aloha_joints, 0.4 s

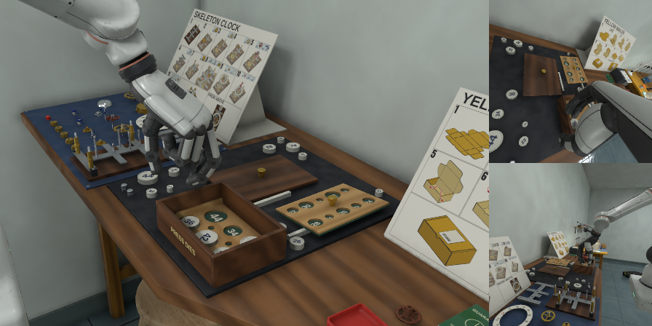R joints -14 -9 130 -44 53 56, 488 49 110, -13 10 -99, 78 -60 -17, 49, tips 21 32 177, 33 102 178, 9 102 178, -14 58 92, -30 56 84. Torso joints 469. Base. Camera 178 -754 555, 44 78 -45, 87 -49 1
[-0.240, -0.161, 2.265, -0.766, 0.928, 0.975, 0.36, 0.021, 0.032, 0.177, 0.033, 0.102, 0.178, 0.009, 0.102, 0.178, -0.014, 0.058, 0.092, -0.030, 0.056, 0.084, 0.469, 0.000, 0.000, 0.000]

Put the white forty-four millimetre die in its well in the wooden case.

[-0.566, -0.032, 2.237, -1.020, 1.062, 1.470, 0.36, 0.021, 0.031, 0.177, 0.033, 0.102, 0.178, 0.009, 0.102, 0.178, -0.014, 0.058, 0.093, -0.030, 0.056, 0.084, 0.469, 0.000, 0.000, 0.000]
